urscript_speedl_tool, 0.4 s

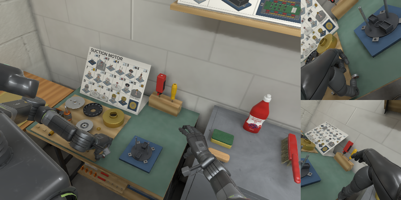R 194 716 579, -23 76 61, -16 -64 75, 96, tips 15 -12 123, 21 106 124, 4 106 125, -13 107 122, -28 104 102. L -162 849 604, 0 100 0, -44 0 -90, 28, tips 16 -17 106, 16 -76 107, 7 -44 74, -10 -40 66, -22 -39 60. Base. Camera 868, 4 64 77, 100 -7 0

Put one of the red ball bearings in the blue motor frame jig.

speedl(in_tool([0.000, 0.000, 0.000, 0.00, 0.00, 0.00]), a=5) # right
rq_move(0) # right
set_thumb([0.000, 0.000, 0.000]) # right
set_index([0.000, 0.000, 0.000]) # right
set_middle([0.000, 0.000, 0.000]) # right
set_ring([0.000, 0.000, 0.000]) # right
set_little([0.000, 0.000, 0.000]) # right
speedl(in_tool([0.002, -0.030, 0.023, 0.00, 0.00, 0.00]), a=5) # left
rq_move(181) # left
set_thumb([0.000, 0.000, 0.000]) # left
set_index([0.000, 0.000, 0.000]) # left
set_middle([0.000, 0.000, 0.000]) # left
set_ring([0.000, 0.000, 0.000]) # left
set_little([0.000, 0.000, 0.000]) # left
set_base([0.000, 0.000, 0.000])
